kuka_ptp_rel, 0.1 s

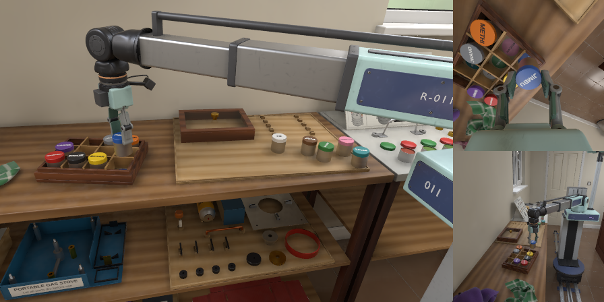R joints 35 91 180 181 0 -91 -67, 720 -473 129, 0 0 -100, -52 85 0, 45. Torso joints 675. Base. Camera 641 278 487, -23 -84 -49, -97 24 4

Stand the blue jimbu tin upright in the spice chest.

GRIP(35.0)
